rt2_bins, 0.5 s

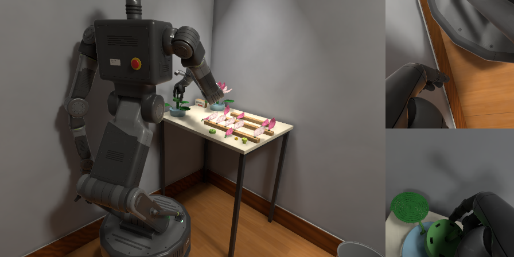R 466 21 876, -14 10 -99, 57 82 0, 43, tips 15 7 124, 15 84 125, 7 45 62, -10 42 56, -22 42 51. L -154 289 415, -67 10 -73, -74 -3 67, 96, tips 15 12 123, 21 -106 124, 4 -106 125, -13 -107 122, -28 -104 102. Base. Camera -910 -615 1256, 87 33 -36, 37 -93 3

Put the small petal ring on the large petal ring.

0 128 127 137 128 128 128 130 128 127 128 128 131 128 128 128 133 128 127 132 128 127 131 128 128 128 128 128 128 0 128 128 128 128 128 128 128 128 128 128 128 128 128 128 128 128 128 128
